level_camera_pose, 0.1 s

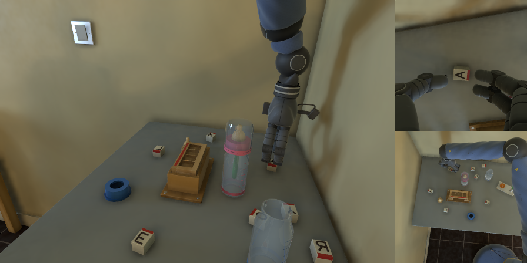R 226 325 565, -1 100 0, -42 0 -91, 45, tips 0 -35 159, 15 33 160, -15 33 160. Base. Camera 365, 1 41 91, 100 -3 0
R557581391499600500458500409045t500500500i500500500m500500500 B500500500

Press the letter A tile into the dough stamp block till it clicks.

R556581392499600500458500409045
